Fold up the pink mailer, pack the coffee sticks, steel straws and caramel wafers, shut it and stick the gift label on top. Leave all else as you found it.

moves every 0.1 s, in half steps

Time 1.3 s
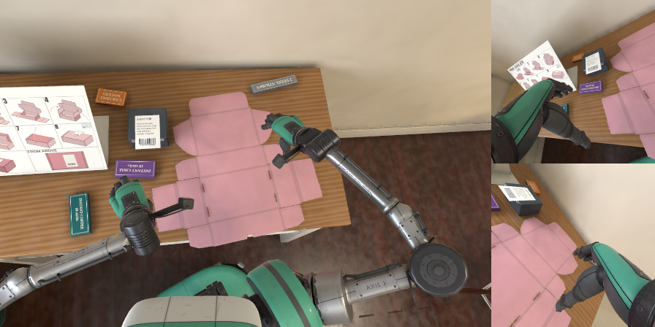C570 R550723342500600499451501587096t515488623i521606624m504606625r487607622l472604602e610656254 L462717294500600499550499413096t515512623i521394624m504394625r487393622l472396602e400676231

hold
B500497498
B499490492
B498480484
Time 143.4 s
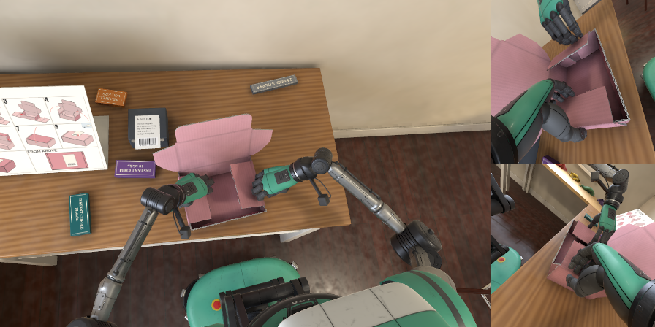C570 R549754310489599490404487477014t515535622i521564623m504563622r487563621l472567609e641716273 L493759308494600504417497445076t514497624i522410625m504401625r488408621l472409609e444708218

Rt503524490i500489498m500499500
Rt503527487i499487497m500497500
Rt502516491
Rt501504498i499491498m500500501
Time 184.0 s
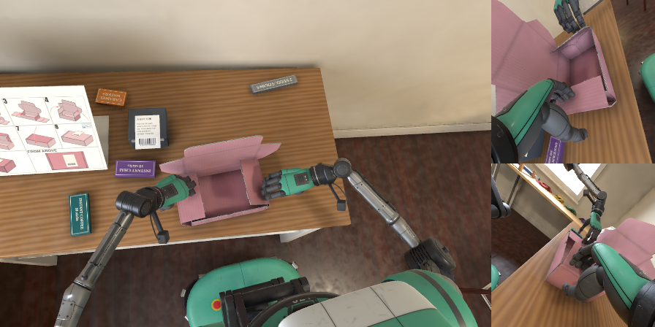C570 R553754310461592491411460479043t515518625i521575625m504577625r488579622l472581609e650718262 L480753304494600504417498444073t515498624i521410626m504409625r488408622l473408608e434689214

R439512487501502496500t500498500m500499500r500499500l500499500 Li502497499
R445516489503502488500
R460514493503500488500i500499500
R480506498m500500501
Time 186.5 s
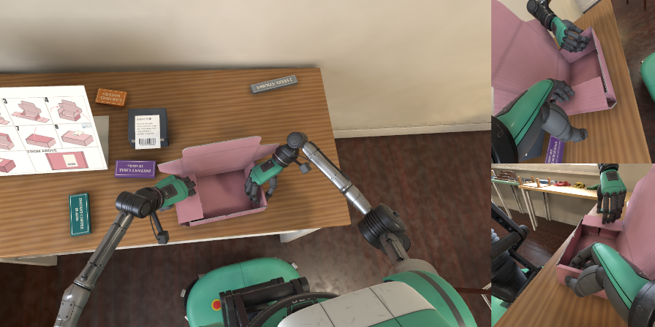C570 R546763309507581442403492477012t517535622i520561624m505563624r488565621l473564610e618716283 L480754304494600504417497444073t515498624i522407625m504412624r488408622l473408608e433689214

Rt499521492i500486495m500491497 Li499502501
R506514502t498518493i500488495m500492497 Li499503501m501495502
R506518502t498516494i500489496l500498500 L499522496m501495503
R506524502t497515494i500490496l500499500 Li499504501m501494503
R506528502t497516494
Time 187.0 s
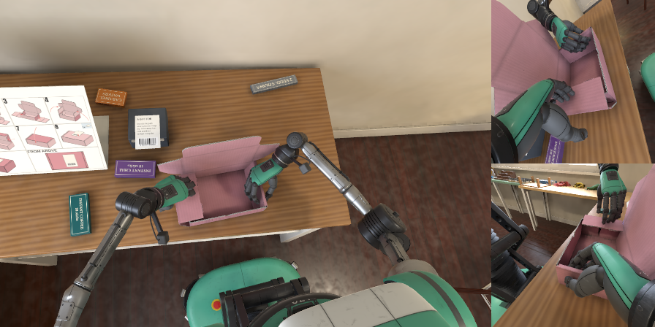C570 R546763309507582442403492477013t517534623i521561624m504563624r488565621l473564609e617716283 L480754304494600505417498444073t515498624i522407625m504412625r488408622l473408608e434689214

R506532502t501521492m500495499 Lm501493502
R508532502t502526489i499488496m500493499r500496499l499498500 Li499504500m502492502
R508532502t502528487i499487495m500493498
R508532500t501528487i499486495m500492497 Li499505500m502491502
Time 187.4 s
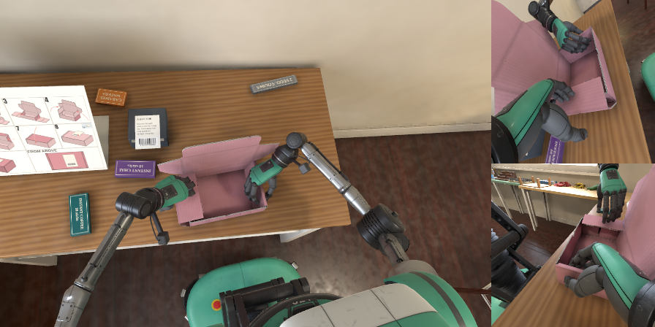C570 R546764309507581442403492477013t519534622i521561624m504564624r488565621l474564609e617716283 L480754304494600505417498444072t515498624i521408625m504412625r488408622l473408608e434689214

R508534500m500492497
Rt500527488i499486495 Lm502490502
R508536500t500528488
hold
Lm502489501
hold
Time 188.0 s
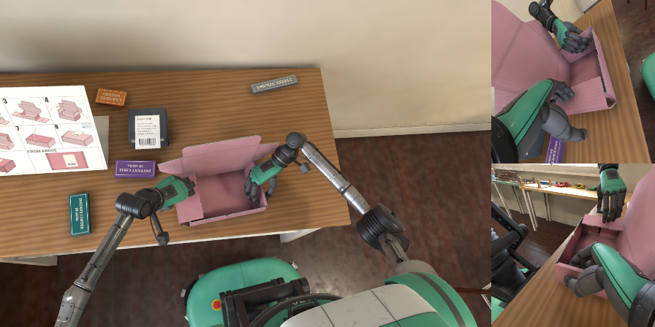C570 R546764310507581442403491477013t519534622i522561624m505564624r488565621l474565609e616715284 L480754304494600505418498443073t515498624i520409625m504410625r488408622l473408608e434689214

Li501504500
hold
Lm502491502
Li501504501
Lm501492502
hold
Rt500527488
R506530500t500529487i498485495 Li501503500
R506522500 Lm501493501
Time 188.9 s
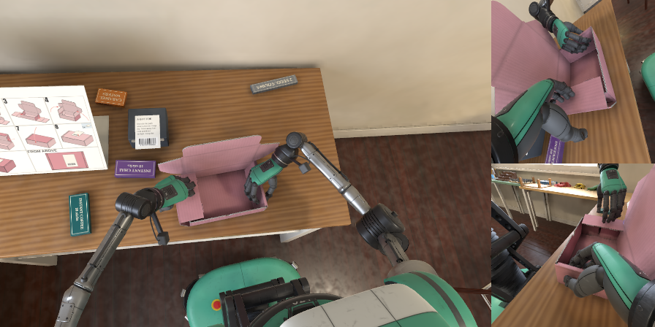C570 R546764310507581442403492477013t519534622i522561624m505564624r488565621l474565609e616715284 L480754304494600505418498443074t515498624i521410626m505408626r488408622l473408608e433689214

R506516500
R504512499 Lm500493501
R504510499 Lm500493501
hold
R504510501 L499522496m499493501
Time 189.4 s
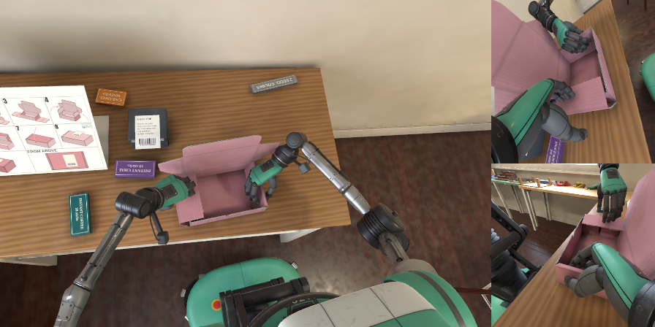C570 R546763309508581442403493477013t518534622i521561624m504564624r487566622l473565610e617716283 L480754304494600505417498444074t515498624i521410625m505408625r488408622l473408608e433689214

R504508501 Li500502500
Lm499494501
hold
Li501502501
hold
Lm499495502
R504512501
R504518501t502529486m500491497l501496499 L501522498i501501500
R504522501 Lm499496501
R504528499
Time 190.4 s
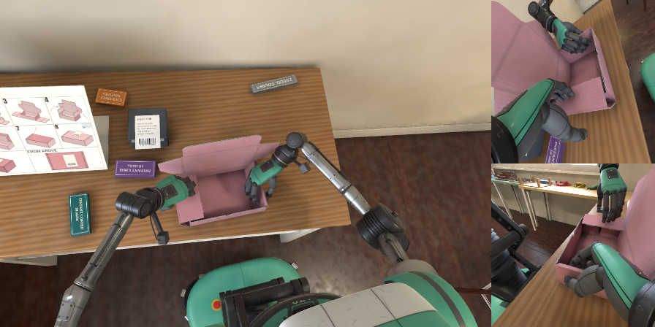C570 R546764309507581442403492477013t518534622i521561624m504564624r487566622l474564609e617716283 L480754304494600505417497444073t515498624i521410625m504408626r488408622l473408608e434689214

R506532500l499498500 Lm499496501
R506534500
R506534500
R506536500
Li502500500m500497501
hold
L498524499
Lm500498501
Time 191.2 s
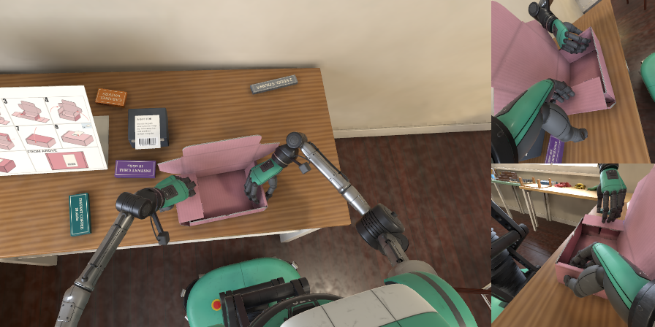C570 R546764310507581442403491476013t520535622i521562624m504564624r488566621l474565609e616716283 L480754304494600505417498444074t515498624i521409625m503408625r488408622l473408608e434689214

R506536500
Lm501498501
Li501500501
Lm501499501
hold
Lm501500501
Rt498522491i499488496m500493498r500496499l499497499 Li501501500
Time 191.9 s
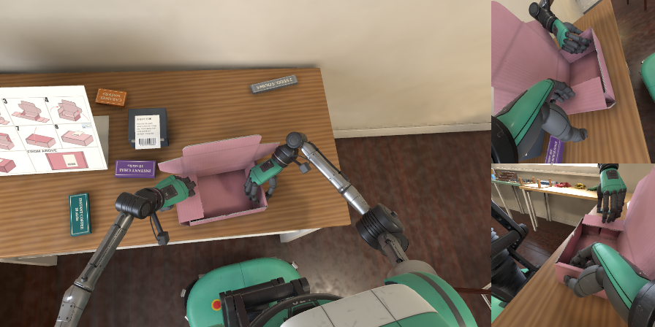C570 R546764310507581442403491476013t520535622i521562624m504564624r488566621l474565609e616716284 L480754304494600505417498444074t515498624i521409626m504407625r488408622l473408608e434689214

R505536497t498518494i499490497m500494499r500497499 Lm501501501
Rt497515495i500492498m500495499l499498500
R507534498t497513496i500493498r500498499l499499500 Lm501502501
R509532498t497513496i500494498m500496499r500498500
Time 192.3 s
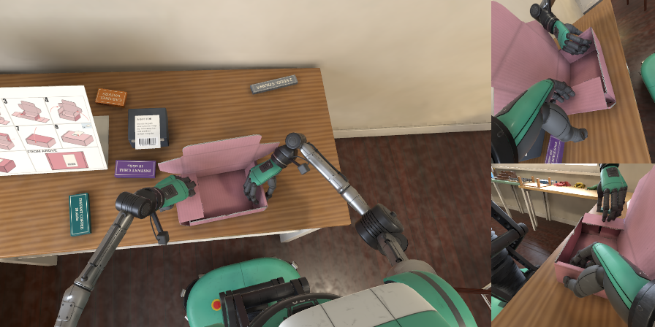C570 R546765310507582442403492477016t520533623i522562625m504565625r487566621l474565609e616716283 L480754304494600505417498444074t515498624i522409626m504408625r488408622l473408608e434689214

R509532498t497513496r500499500
R509532498 Lm501502501
R509532498t498518494i499491497m500494498r500497499l498498500
R509534498t498522492i499488497m500492498
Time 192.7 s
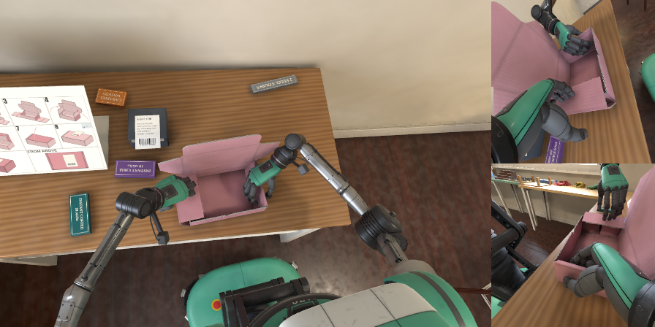C570 R546767310507582443403492477017t520532623i522563624m504565625r487567621l474566609e616716283 L480754304494600505417498444074t515498624i522409625m504408625r488408622l473408608e434689214

R509534498t499525490i499486495m500491497r500496499 Li499500500m501503501
R509536498t499526489
hold
R511536499 Lm501504501
Lm502504501
R509538498t498524490i498486496
hold
Rt498523491i499487496m500492498r500497499
Lm502505501
Rt498522492i499488496
hold
R509536498 Li500499500
R509530498t499530487i499483494m500489497l499497500 Lm502505501
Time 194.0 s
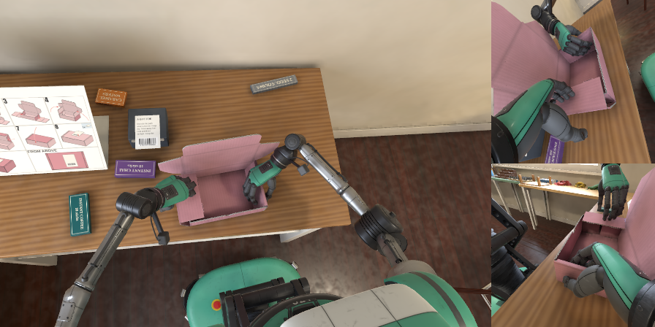C570 R546767310507582443403491476017t521533623i521563624m504566625r487567621l474566609e615716283 L480754304494600505417498444074t515498624i521410625m503408625r488408622l473408608e434689214

R509520498t499531486r500496499
R509516498 Lm502506501
R508512500 L497524497m502506501
R506510500
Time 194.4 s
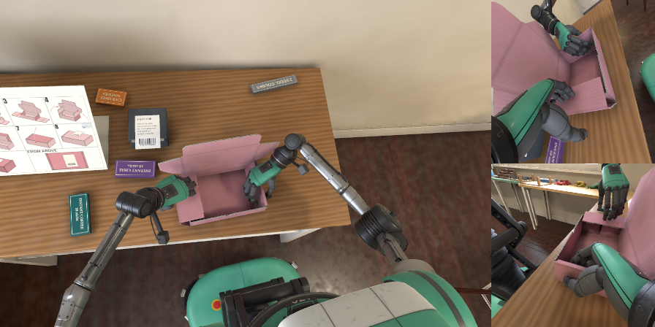C570 R546767310507582443403492476016t520533623i521563625m504566625r487568621l473566610e616716283 L480754304494600505417498444073t515498624i522410625m504409625r488408622l473408608e434689214

R506510500
R506510500 Li499498500
R506508500
hold
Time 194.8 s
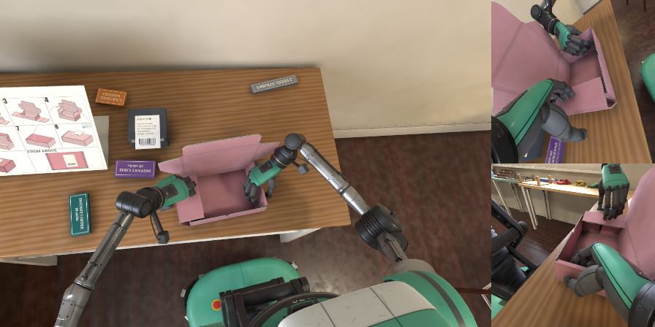C570 R546766310508582443403493476015t519534623i521563624m504565625r487567621l473566610e616716283 L480754304494600505417498444073t515498624i522410625m505409625r488408622l473408608e434689214

Li499498500
hold
hold
R506510500 Li499498500
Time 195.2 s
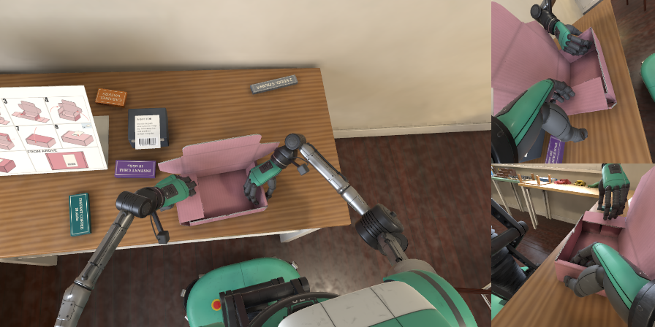C570 R546766310508582443403493476015t519534623i521563624m504565625r487566621l473565610e616716283 L480754304494600505417498444073t515498624i521409625m505409625r488408622l473408608e434689214

R506516500 Lm501505501
R506522500
R506528500 Li499499500m500505501
R506532500
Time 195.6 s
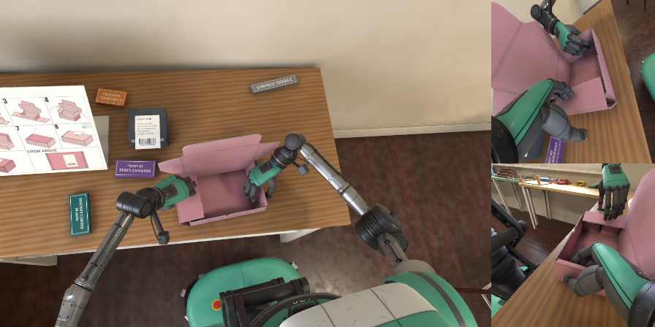C570 R546767310507582444403492476014t520534623i522562624m504564625r487566621l473565610e616716283 L480754304494600505417498444074t515498624i520409625m504409625r488408622l473408608e434689215

R506534500 Lm501506501
R506534500
R507536498l500497499 L497526497
hold
R507536498 Li501500500
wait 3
Li501500500
Lm502505502
Li502500500
hold
Rt498526488i498486495m500492497l499499500
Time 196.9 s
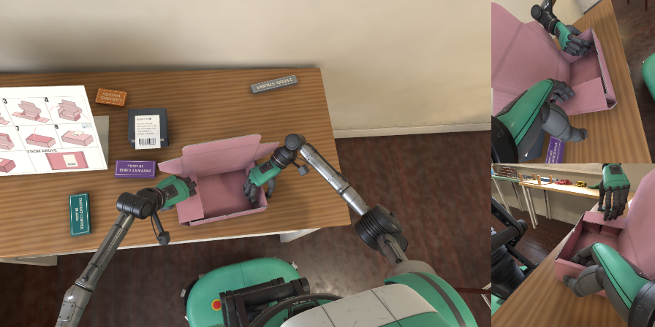C570 R546767310507583444403492476015t521534623i521563624m504564625r487566621l473565609e615716283 L481754304494600505417498444073t515498624i522409625m504410625r488408622l473408608e434689214

Rt497521492i499489497m500493498r500498500 Lm501505502
R507538498t497517494i499491497m500494498r500499500 Li500500501
Rt497515495i499492498m500495499
R507536498t496514496 Lm501504502
Rt496515495
hold
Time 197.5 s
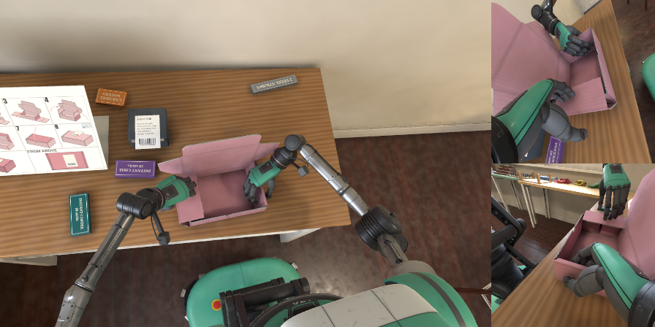C570 R546767310507584445403492476016t521533623i521563625m504565625r487566621l473565609e616716283 L481754304494600505417498444073t515498624i521409626m504410625r488408622l473408608e434689214

R509536498
Li500501499
Rt497517494i500491497m500494498
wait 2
R509536498t497518493i499490497 Li500499500m502503501
Rt497519493r500498500
hold
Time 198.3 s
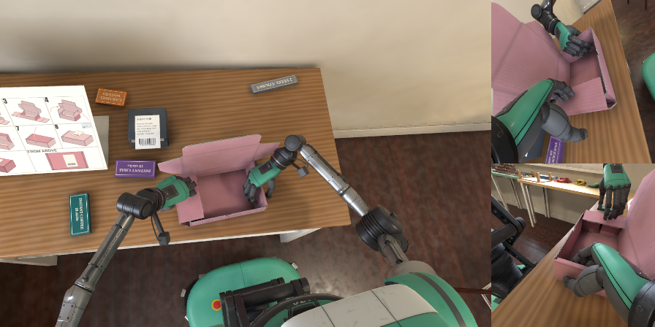C570 R546768310507584446403492476016t521533623i521563625m504565625r487566621l473565609e616716283 L481754304494600505417498444073t515498624i521409625m504409625r488408622l473408608e434689214

Rt497520493i499489497m500493498
Rr501497499
Li499500501m502503502
Rt497519493i499490497m500494498
Rt497518494r500498500
Rt496517494i500491497
R509534498t497523491i500487496m500493498
R509526498t499531486i499483494m500490497r500496499l500498500
R509518498 Li499500499
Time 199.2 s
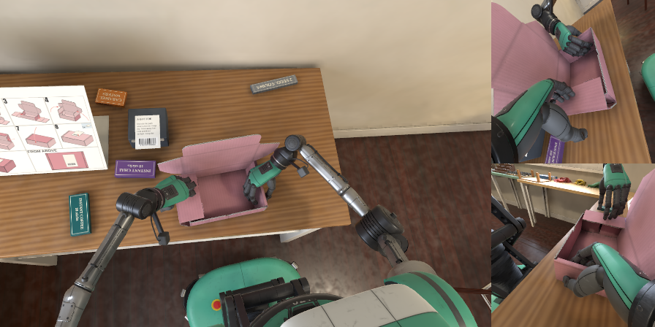C570 R546767310507584446403493476016t521533623i521563625m504565625r488566621l473565609e616716283 L481754304494600505417498444073t515498624i521409626m504409626r488408622l473408608e434689214

R509512498t499532485i499482493m500489496
R508510500r500495499 Lm502503501
R506510500l500497499 L495524495
R506510500
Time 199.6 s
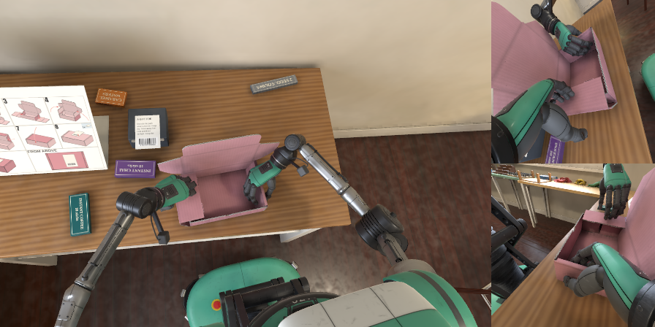C570 R546767310508583445403493476015t520534623i522562625m503564625r487566622l472564609e616716283 L480754304494600505417498444073t515498624i520409625m505409625r488408622l473408608e434689214

R506508500 Lm500502502
hold
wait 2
R506510500 Li501500501
R502516499
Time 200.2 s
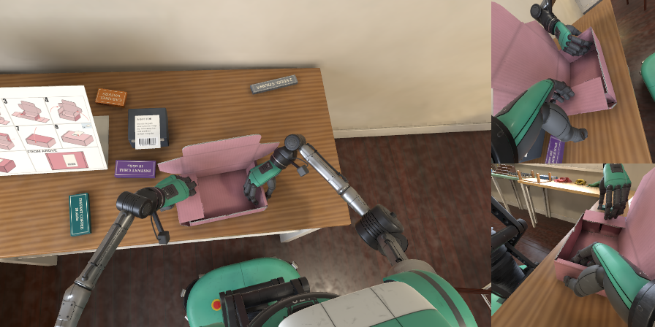C570 R546767310508583445403493476015t519534623i522562625m503564625r487565622l472564609e616716283 L481754304494600505417498444073t515498624i520409625m505409625r488408622l473408608e434689214

R501522498
R501528498r501495499l502498500 Li501501500m500502502
R502532499
R503534497 Lm500502502
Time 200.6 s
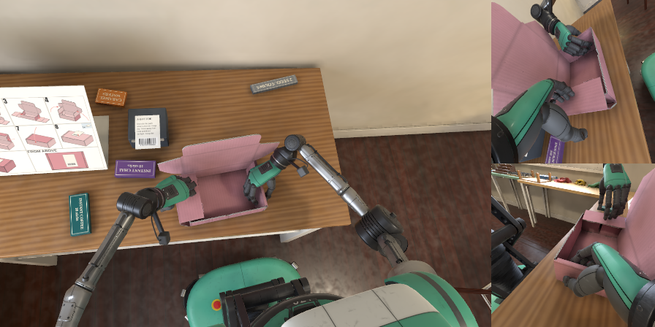C570 R546768310507584446403493476014t521533623i522561624m504563625r488564622l473563609e616716283 L481754304494600505417498444073t515498624i521409625m504409625r488408622l473408608e434689214

R503534497 Li501501500
R503536497
hold
L494526498
hold
hold
Lm502501502
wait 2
R505532497
R507522498
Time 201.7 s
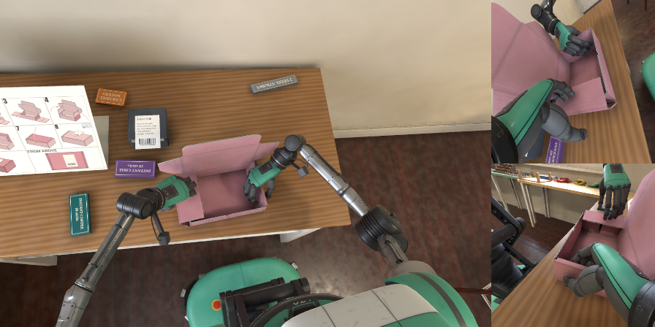C570 R546768310507584446403493476014t521533623i522561624m504563625r488564622l473563609e616716283 L481754304494600505417498444073t515498624i522409625m504409625r488408622l473408608e434689214

R509514498
R508508500
R506506500 Li499502500
R506506500 L495524495
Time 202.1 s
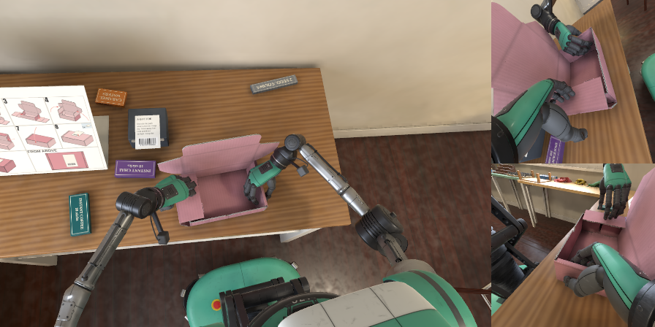C570 R546767310508583445403494476014t519534623i522561624m503563625r488564622l473563609e616717283 L480754304494600505417498444073t515498624i522409625m505409625r488408622l473408608e433689214

R506504502
Lm500501502
hold
Li499501501
hold
Lm500501502
R504504501 Li500501500
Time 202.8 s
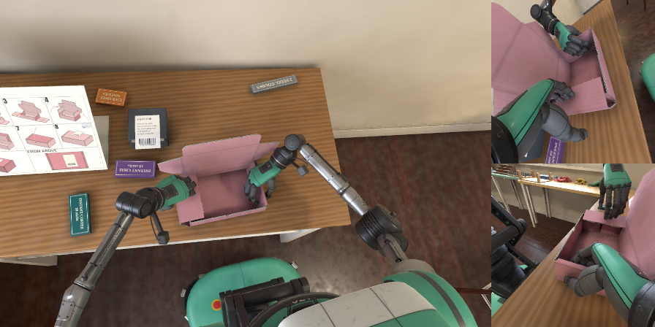C570 R546767310509583445403494476013t519534623i522561624m503563625r488564622l473563609e616716283 L480754304494600505417498444073t515498624i521409626m504409625r488408622l473408608e434689214

Lm500501502
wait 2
R506504502491504502500
R506506502490504506500t503531485r500495498l500499500 Lm499500502
R508506502489504509500
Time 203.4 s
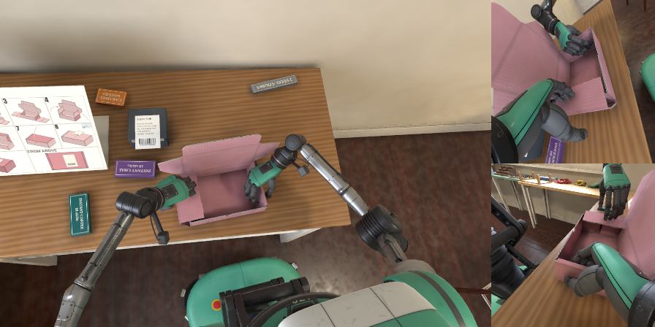C570 R546767310507583445403492476013t519534623i522561624m503563625r488563621l472563609e616717282 L480754304494600505417498444073t515498624i521409626m504409625r488408622l473408608e434689214

R508506502488504513500
R508506502488504513500r500497499l501498500
R508506502488506513500
R508506502486508513500 Li501501499
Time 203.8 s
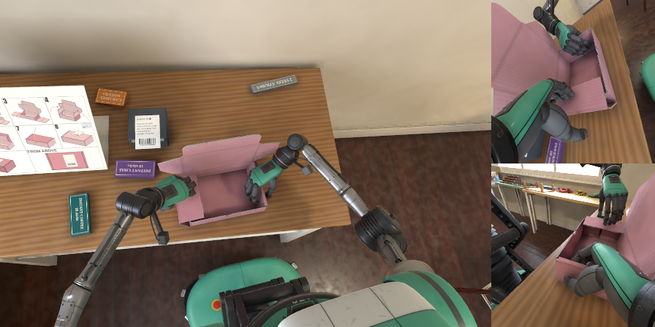C570 R546767310500582443405483474012t519533623i522561624m504561624r487562621l472561609e616717282 L480754304494600505417498444073t515498624i521409626m504409625r488408622l473408608e434689214

Rt503532484m501493497l501498500 Lm499500501
hold
hold
R506506502 Lm500501502
Li500500501
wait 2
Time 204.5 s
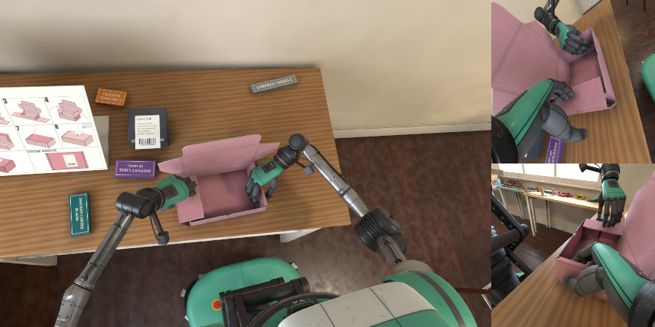C570 R546767310498582442405480474012t519533623i522560624m504561624r487561621l472560609e616718282 L480754304494600505417498444073t515498624i521410625m504409625r488408622l473408608e434689214

Lm500501502
Li499499500
L497522497
R506506502490508499500t502521492i499490497m500496499r500499500l501500500
R504506501488510490500t500504499i500498500m500499500r500499500l501500500
R502506501488512484500t500499500i500501500m500501500r500501500l500501500 Lm500502502
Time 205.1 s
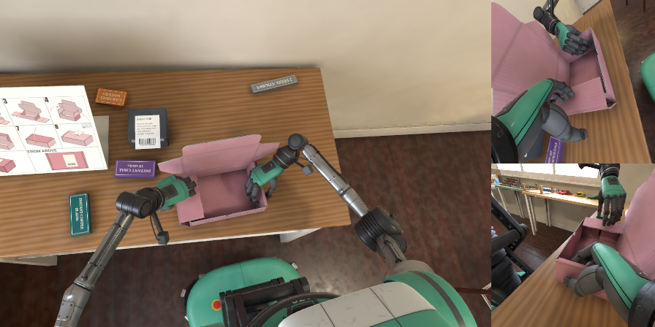C570 R546766310501581442404484476015t518531624i522561625m504561625r487561621l472560609e616717282 L480754304494600505417498444074t515498624i521409625m504408625r488408622l473408608e434689214

R502506501488514482500t500499500i500502500m500501500r500502500l500502500
R502508501488512484500t501500499i500503499m500502499r500503500l500502500
R504510501t501499499i500503500m500503500r500503500l500502500
Rt501499499m500503500l500503500
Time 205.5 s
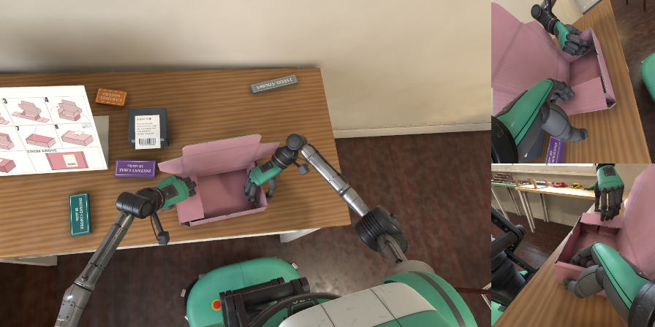C570 R546766309505580441402491480020t519529623i522564624m504564624r487565621l471563610e616717282 L480754304494600505417498444073t515498624i520409625m504409625r488408622l473408608e434689214

R506512502492504498500t501499499i500500501l501503500
Ri500499500l501502500 Li501499500
Li501499501
R506514502t500500501
R506520502t498499501i500502500m500501500r500501500l501505500
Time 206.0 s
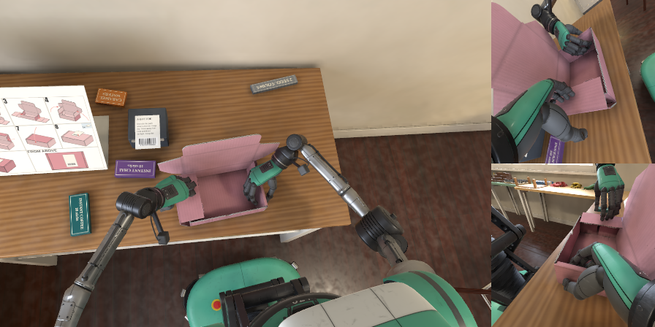C570 R546766309505581441402492480021t519528623i522563624m504565625r487565621l471565610e616717282 L480754304494600505417498444074t515498624i521409626m504409625r488408622l473408608e434689214

R506524502t497499501i500503501r500502500
R506528502
R506530500 Li500500499m501503501
R509532498
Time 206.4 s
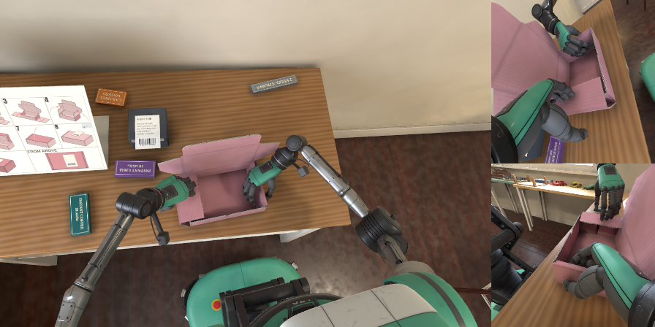C570 R545767310504582444402491480025t517526624i522566625m504566625r487567621l472570610e616717282 L480754304494600505417498444074t515498624i521409626m504408626r488408622l473408608e434689214

R509532498 Li501500499
R509532498
R511532497 L496524499
R511532497 Lm501504502
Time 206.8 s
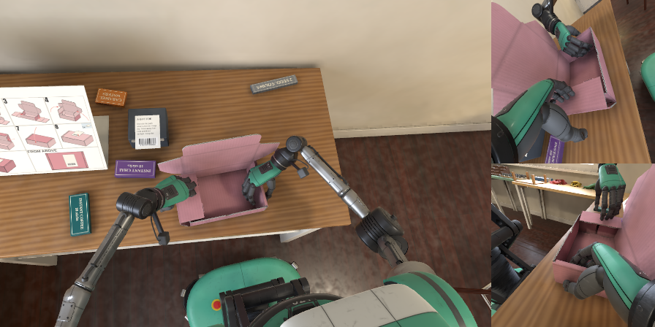C570 R545768310504584445402491480025t516526624i522566625m504566625r487567621l472570610e617717282 L480754304494600505417498444074t515498624i522409625m504408625r488408622l473408608e434689215

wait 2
R511528497
R511518497 Li499501500
R511512499
R508510500 Li499501501
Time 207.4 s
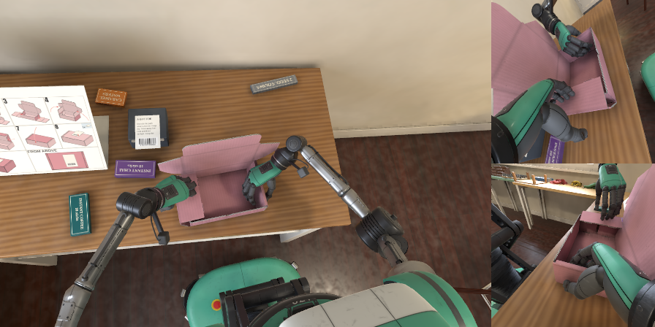C570 R545767310505583444402492480025t516526624i522566625m504566625r487567621l472570610e617717282 L481754304494600505417498444074t515498624i521409625m504409625r488408622l473408608e434689214

R508510500 Lm500504502
R508508500
hold
Rm500501500
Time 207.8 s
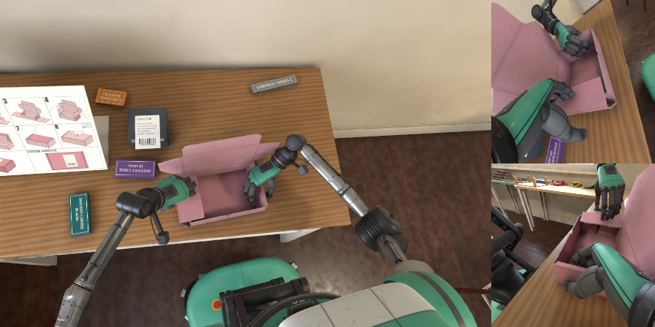C570 R545766309505581442402492480025t516526624i522566625m504566625r487567621l472570610e616717282 L481754304494600505417498444073t515497624i521409626m504409625r488408622l473408608e434689214

Ri499501500r500500501
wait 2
R506508502
R504504501 Li500501499
R504502501 Lm499504501
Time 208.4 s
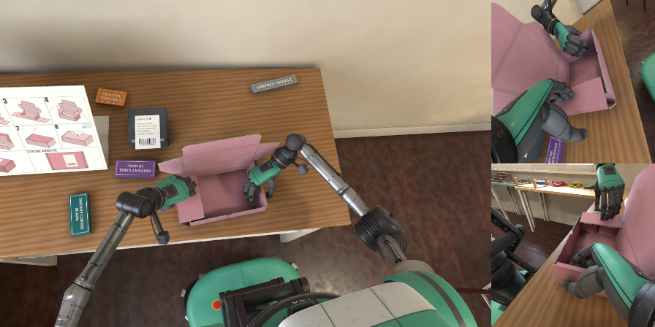C570 R545766309506580440402492480026t516526624i521567625m504567625r487567622l472570610e616717282 L481754304494600505417498444073t515498624i521410625m504409625r488408622l473408608e434689214

R503500503
L495524495m499503502
Rt499500500 Li501500500
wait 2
Rt499504500i500496500m500496500r500494500l500495500 Li500499501m500502502
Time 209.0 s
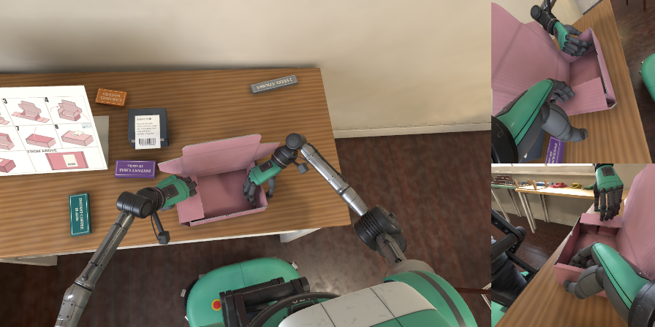C570 R545765309506579439402492481026t516526624i521567625m504567625r487567622l472570610e616717282 L481754304494600505417498444073t515498624i521410625m504410625r488408622l473408608e434689214

hold
Rt500501500i500496500r501494500l500494500
Rt500498500i500495500m500496501r501494500l501494500 Lm500502502
Rm500496501r500494500l501494500
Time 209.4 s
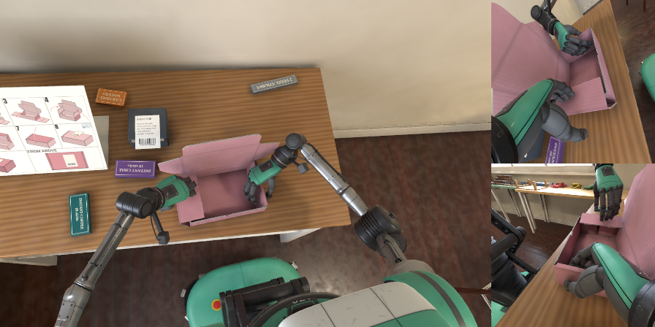C570 R545765309506579439402492481021t515527624i521562625m504563625r488561622l472563610e616717282 L481754304494600505417498444073t515498624i521409626m504409625r488408622l473408608e434689214

Ri500495500m500496500r500499499l501494500
Ri500495500m500494500r500500499l500494500
Ri500495500m500495500l500499499
Ri500495500m500497500
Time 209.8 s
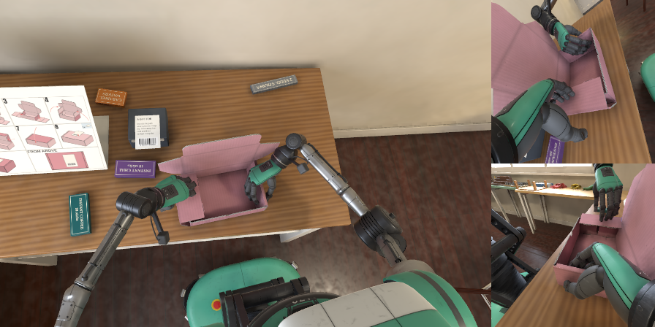C570 R545765309505579439402492481017t515525624i521556626m504558626r487560622l472559610e615717282 L481754304494600505417498444073t515498624i521409626m504409625r488408622l473408608e434689214

Rt500502500i500497500l501499499
Rt501516497i500493497m500495498r500498499
Rt503529490i499486493m501491495r500496499
Rt504538484i499480490m501488494r500495498l500497499
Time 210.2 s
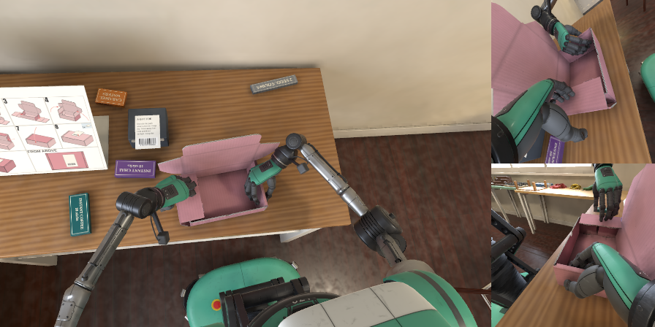C570 R545765309505579439402492481013t515528624i521555625m504557626r487559621l472559609e615717282 L481754304494600505417498444073t515498624i521409626m504409625r488408622l473408608e434689214

Rt504536484
Rt504536484i499480491m500487495
Ri501480491m500488495r501497499l501498500
Li500500499
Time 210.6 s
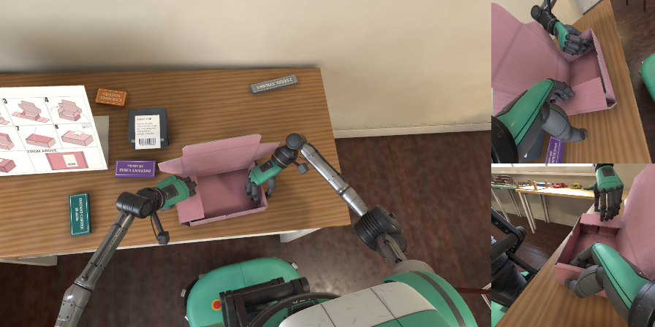C570 R545765309505579439402492481009t515530624i522553625m503554625r487557620l472557609e616717282 L481754304494600505417498444073t515498624i521409626m504409625r488408622l473408608e434689214

Ri497482491
hold
Rm502491495l501498499 L495524496
hold
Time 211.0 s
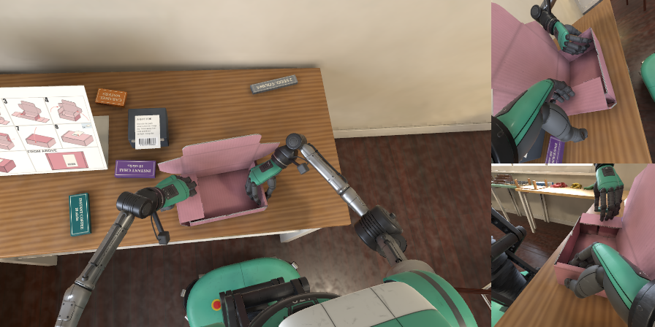C570 R545765309506580440402492481008t515530624i524552625m504554625r488556620l472556609e616717282 L481754304494600505417498444073t515498624i521409625m504409625r488408622l473408608e434689214

hold
Rt504535484r500499500l500500501
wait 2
R501510502l501498499
R501516502
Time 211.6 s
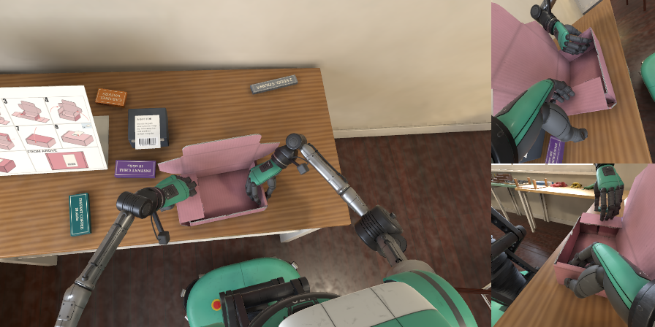C570 R545765309506580440402492480007t516530624i524552625m505553625r488555620l472555609e616717282 L481754304494600505417498444073t515498624i521409625m504409625r488408622l473408608e434689214

R502520501 Lm500501502
R502526501 Li500500501
R502530501
R504532501r500498500
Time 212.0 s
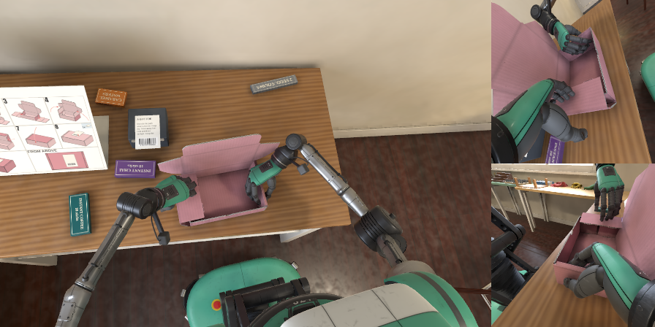C570 R545766309505581441402492480007t518530624i524552625m505553624r488555620l473554609e615717282 L481754304494600505417498444074t515498624i521409625m504409625r488408622l473408608e434689214

R504534499
Lm501502502
hold
Ri495484492r500497499
R502534499
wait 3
Lm502502502
Li500501499
hold
hold
